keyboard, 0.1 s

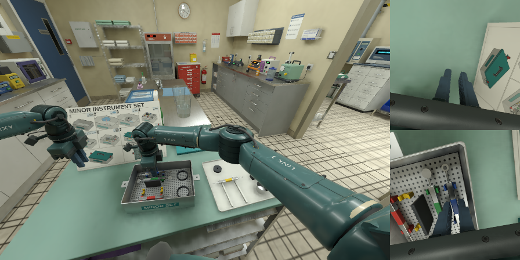R -174 467 367, 0 100 0, -11 0 99, 13. L -446 393 357, 0 100 1, -11 -1 99, 16. Base. Camera 517, 0 56 83, 100 0 0

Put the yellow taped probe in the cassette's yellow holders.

R> r3 z11
